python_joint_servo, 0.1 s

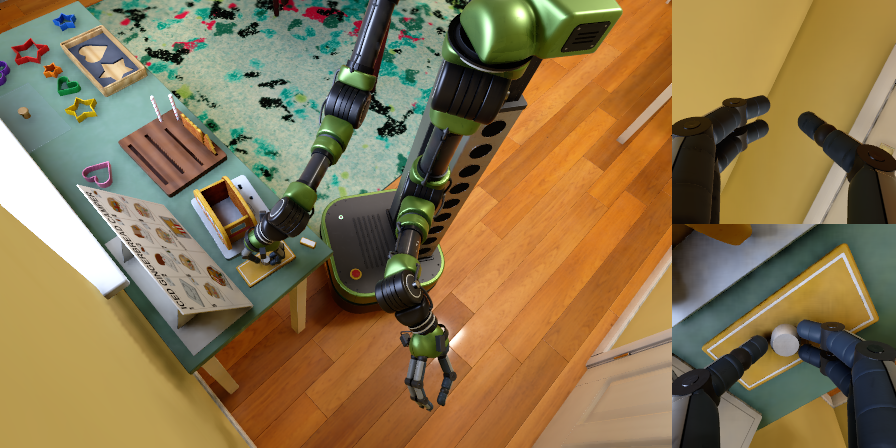R joints -53 33 55 144 68 66, 497 237 791, 0 0 -100, -100 8 0, 25, tips 0 -22 146, 12 19 147, -12 19 147. L joints 59 -9 121 -52 -83 -29, 207 696 969, 14 92 -36, -93 0 -36, 24, tips 0 21 145, 12 -20 147, -12 -20 147. Torso joints 616. Base. Camera 493 748 1927, -17 -45 -88, -97 22 7
right.servo_j([-0.930, 0.575, 0.963, 2.514, 1.193, 1.144])
right.gripper.move(0.025)
right.move_thumb(0.000, -0.022, 0.146)
right.move_index(0.012, 0.019, 0.147)
right.move_middle(-0.012, 0.019, 0.147)
left.servo_j([1.031, -0.150, 2.112, -0.915, -1.441, -0.503])
left.gripper.move(0.024)
left.move_thumb(0.000, 0.021, 0.145)
left.move_index(0.012, -0.020, 0.147)
left.move_middle(-0.012, -0.020, 0.147)
torso.move(0.616)
base.move(0.000, 0.000, 0.000)

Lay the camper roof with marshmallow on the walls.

right.servo_j([-0.930, 0.575, 0.962, 2.514, 1.192, 1.145])
right.gripper.move(0.015)
right.move_thumb(0.000, -0.016, 0.146)
right.move_index(0.012, 0.014, 0.147)
right.move_middle(-0.012, 0.014, 0.147)
left.gripper.move(0.023)
